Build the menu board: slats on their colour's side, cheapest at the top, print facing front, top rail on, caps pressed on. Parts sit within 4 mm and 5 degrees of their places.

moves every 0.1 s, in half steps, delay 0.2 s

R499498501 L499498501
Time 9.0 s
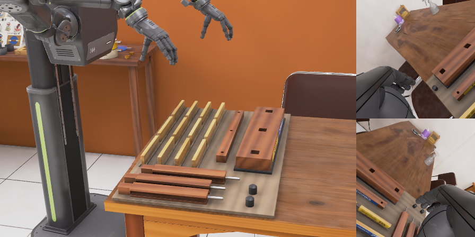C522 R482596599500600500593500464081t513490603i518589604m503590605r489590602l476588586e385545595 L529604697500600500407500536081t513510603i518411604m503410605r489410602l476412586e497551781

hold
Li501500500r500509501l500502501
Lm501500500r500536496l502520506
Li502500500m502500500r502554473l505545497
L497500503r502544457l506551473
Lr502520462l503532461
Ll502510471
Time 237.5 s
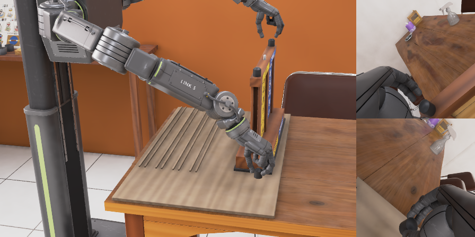C522 R546657543499600500596501472015t513525604i520552606m505552605r492535547l482535543e458576549 L570595663509600497405510528033t513484605i520438605m505439605r491466552l482467548e510553738

L490520502l501500501
L494528500499500499500r500500502
L496530502
L496532502
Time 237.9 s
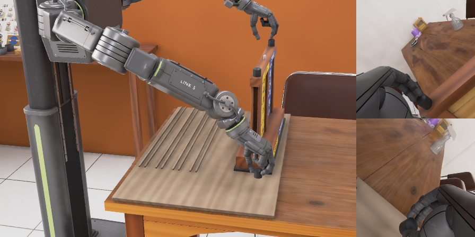C522 R546657543499600500596500472015t513525604i520552606m505552605r492535547l482535543e458576549 L568597664516599495406517528033t513483605i520438605m506439605r491466554l482468550e508554743

L497532503m500500501r500500501
hold
Li500503500
L501528501
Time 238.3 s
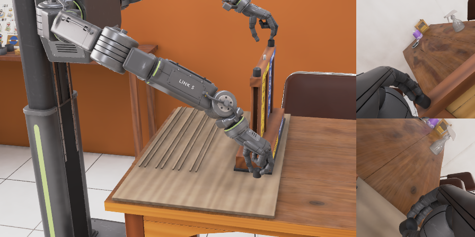C522 R545657543500600500596500472015t513525604i520552606m505552605r492535547l482535543e458576549 L567598664519598494406520528035t513483605i520436605m506437604r492466555l482468550e508555743

hold
Li499504500m500502502
R497498503 L500524503
R473482519 L499506501502500504500i499504500m500503502
R445462537 L493484505501500501500i500504500
R423440560 L475470510500500500500i500504500m500502503
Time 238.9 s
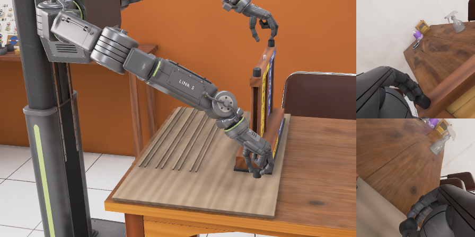C522 R545657543500600500596500472015t513525604i520552606m505552605r492535547l482535543e459576549 L567598664520598494406521528034t513483605i520437605m505438604r492466555l482468550e508556743

R414424576 L450458517i500502500
R418412593501500499500 L416458525i500499500m500499500e473478540
R427406603e456450477 L393476536i500498500m500499498
R446406612 L389512546502500504500i500498500
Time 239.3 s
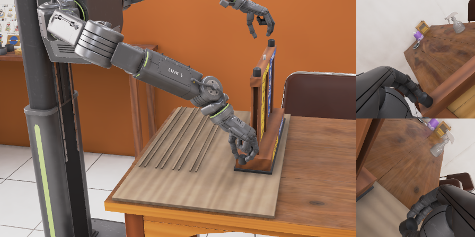C522 R535649552500600499596500472015t513525604i520552606m505552605r492535547l482535543e449570542 L564594665520598494406521528031t513483605i520441605m505440607r492466555l482468550e506555745

R464408615 L400546553502500510500
R483408619 L418580556502500513500
R496410622 L437600556504500514500
R508410623500500500500e556454539 L448614555505500515500
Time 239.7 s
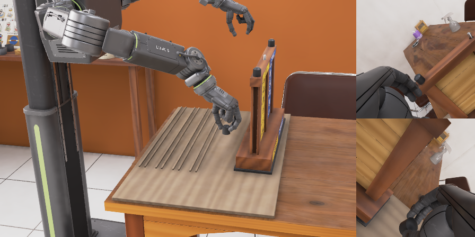C522 R527634569501600500596499472015t513525604i520552606m505552605r492535547l482535543e443562539 L547596672518598494406519528032t513483605i520439605m505439605r492466555l482468550e500554754

R520410622e568448553 L454618555505500515500
R531414621 L455620556505500515500
R540416621 L456620555505500515500
R544418619 L456618555504500514500e472534529
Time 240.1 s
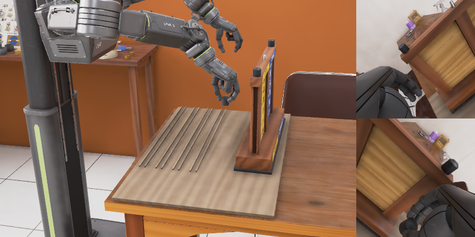C522 R529620588501600499596499472015t513525604i520552606m505552605r492535547l482535543e451555544 L539614680511599496405511528032t513483605i520439605m505439605r492466555l482468550e495562762

R547418619501500499500 L458614553504500514500
R548418618e568452592 L463598545503500511500
R549420616e561442603 L471576536503500508500
R557424607e554446607 L480548522
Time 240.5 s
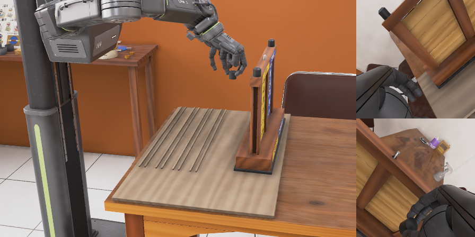C522 R536607607500600500596499471015t513525604i520552606m505552605r492535547l482535543e462548555 L532632689503600498404503528032t513483605i520439605m505439605r492466555l482468550e490568767

R568434592 L488524511502500504500
R578454559 L495508503
R587474526500500497500
R582492498
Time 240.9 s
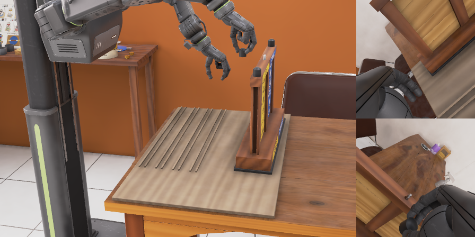C522 R546596623500600500596499471015t513525604i520552606m505552605r492535547l482535543e472540571 L530640693500600500404500528032t513483605i520439605m505439605r492466555l482468550e488570769

R571500486
R549504484
hold
hold
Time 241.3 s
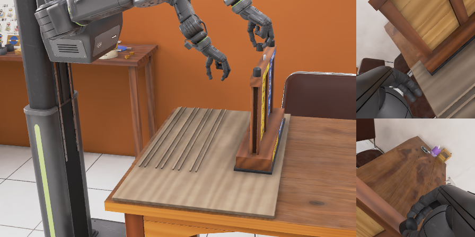C522 R559594625501600500596499472015t513525604i520552606m505552605r492535547l482535543e477543581 L530640693499600500404499528032t513483605i520439605m505439605r492466555l482468550e488570769

hold
hold
hold
hold
hold
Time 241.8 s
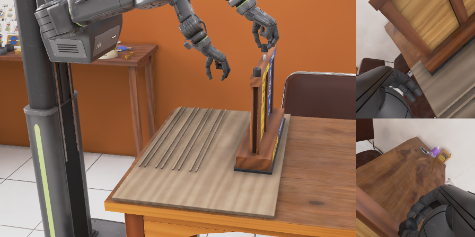C522 R561594624501600499596499472015t513525604i520552606m505552605r492535547l482535543e478544582 L530640693499600500404500528032t513483605i520439605m505439605r492466555l482468550e488570769

R497498495 L497498497
hold
hold
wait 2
R497506495504500501500
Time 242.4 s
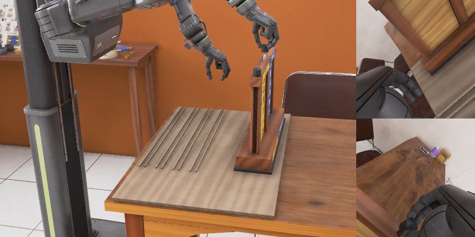C522 R561594623501600499596498471015t513525604i520552606m505552605r492535547l482535543e478544582 L530640693499600500404500528032t513483605i520439605m505439605r492466555l482468550e488570769

R497510492507500504500
R498514487507500504500
R501516487
R500516492e503506500
R497516497
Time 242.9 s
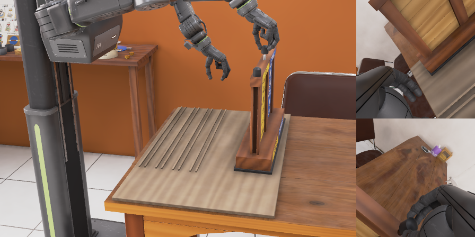C522 R561596622500600502596500471015t513525604i520552606m505552605r492535547l482535543e478545581 L530640693499600500404500528032t513483605i520439605m505439605r492466555l482468550e488570769

hold
hold
hold
hold
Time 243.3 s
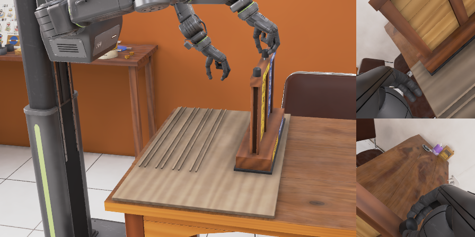C522 R562598622500600503596501472015t513525604i520552606m505552605r492535547l482535543e478546581 L530640693499600500404500528032t513483605i520439605m505439605r492466555l482468550e488570769

hold
R497500497t501508498i499495498m500496498
R497502497t500499500i500499500m500499500
R497504497i500501500m500501500
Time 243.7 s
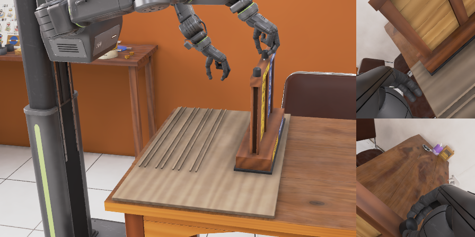C522 R561599622500600503596501472015t513525604i520552606m505552605r492535547l482535543e478546581 L530640693499600500404500528032t513483605i520439605m505439605r492466555l482468550e488570768

R496504499t500499500i500502500m500502500
R496504499t500499500i500503500m500503500
Rt500498500i500503500m500503500
R499492499t500493500i500508500m500507500r500500502l500500501
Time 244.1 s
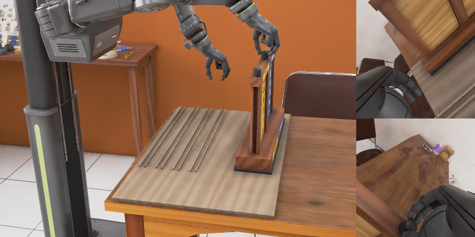C522 R561599622500600503596501471019t513522605i520553606m505554605r492535547l482535543e478547580 L530640693499600500404500528032t513483605i520439605m505439605r492466555l482468550e488570769

R496482499t500495500r500499503l501498503
R486472504497500492500t500497500r500497504l500498505
R475470507493500483500i500501500r500499505l500499502
R465480509487500475500l500500501
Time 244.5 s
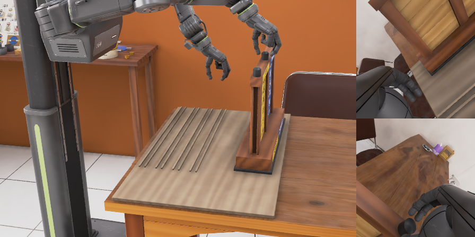C522 R562599622500600503596501471030t512517605i520560606m505560605r492535549l482534544e478546581 L530640693499600500404500528032t513483605i520439605m505439605r492466555l482468550e488570769

R461494511487500472500r500501503l501500501
R468506509490500478500r500500502
R479512505
R490520502l500500502e500502500
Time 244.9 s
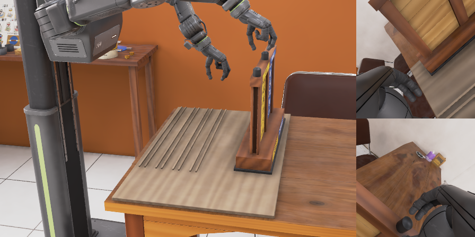C522 R558595623510599498595489472032t512517605i520562606m505561605r492534554l482533547e476542578 L529640693499600500404500528032t513483605i520439605m505439605r492466555l482468550e488570769

R496526499
R496530499
R496534499
hold
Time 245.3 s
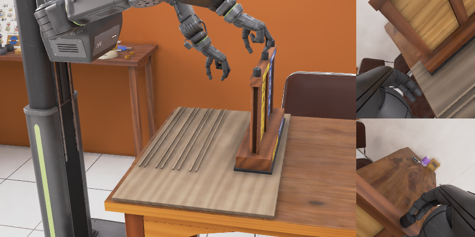C522 R556597624517599495594483472032t512517605i520561606m505561605r492534555l482533549e475542577 L529640693499600500404500528032t513483605i520439605m505439605r492466555l482468550e488570768

R500532497i499499500
Ri499498500
Ri499497500
Rm500498502 L503500497
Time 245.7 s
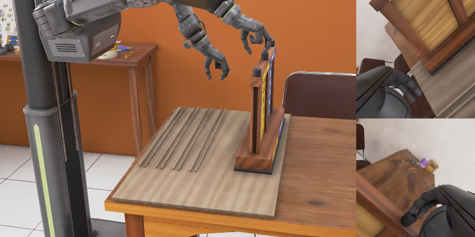C522 R555598624519598495594480472034t512517605i520564605m505563604r492534555l482533550e476542577 L529640693500600500404500528032t513483605i520439605m505439605r492466555l482468550e488570768

hold
R500526497t500496500i500501500m500502502
R498506496502500504500t500490500i500507500m500509502
R494484498501500501500t500487500i500514500m500515502
R480468501i500514500m500516502
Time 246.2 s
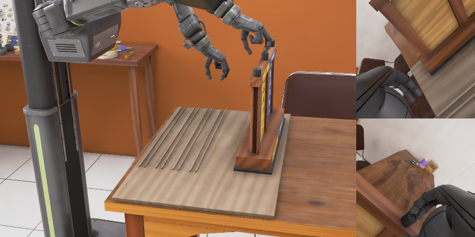C522 R556598624520598495594480472035t512516605i520564605m505563604r492534555l482533550e476543577 L529640693500600500404500528032t513483605i520439605m505439605r492466555l482468550e488570768

R459456509i500507500m500514501e481466491
R423458520i500501500m500501499e475458486
R397468529i500498500m500496499e470446492
R386480532e465434501
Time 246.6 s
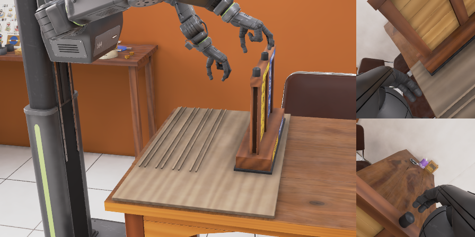C522 R554595624519598495594480472062t512504605i520578605m505580606r492534555l482533550e474540576 L530641692499600500404499528032t513483605i520439605m505439605r492466555l482468550e488570768

R387486531e460422512
R402492525m500499500e464432516
R420494520e470444519
R447496512e481464512
